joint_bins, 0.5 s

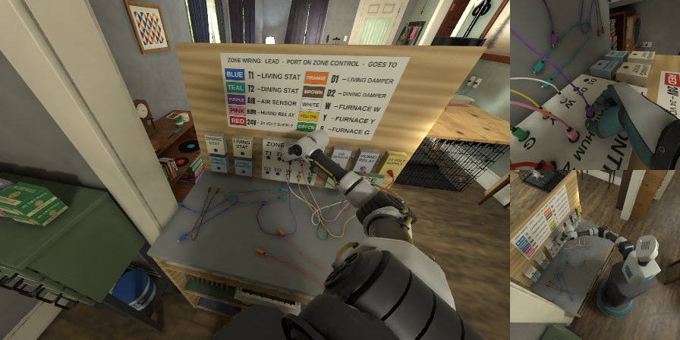R joints 12 63 88 59 -57 -66, 496 -620 1055, 34 -61 -72, 68 69 -25, 13, tips 17 28 124, 16 69 126, 7 44 65, -10 42 58, -22 41 53. Torso joints 440. Base. Head -38 39. Camera 60 -60 1554, 61 -47 -63, -61 -79 0

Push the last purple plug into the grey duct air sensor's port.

72 187 170 144 168 190 47 127 129 128 128 127 128 127 128 132 128 128 132 128 127 132 128 128 128 128 128 128
